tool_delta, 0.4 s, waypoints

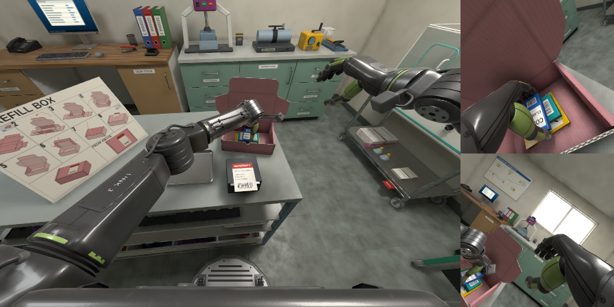R 264 203 412, -22 76 61, -25 -65 72, 52, tips 15 13 124, 21 81 125, 4 80 125, -12 81 122, -28 83 109. L 99 491 547, 0 100 0, -12 0 -99, 80, tips 16 0 125, 21 -94 126, 4 -96 126, -13 -97 121, -28 -92 108. Base. Head 0 49. Camera 1386, 0 75 66, 100 0 0

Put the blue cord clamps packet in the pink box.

R500501500501500500499t500500500i500500500m500500500r500500500l500500500 L500500506500500500507t501503500i500497500m500497500r500496500l500497499 B500500500 E501498
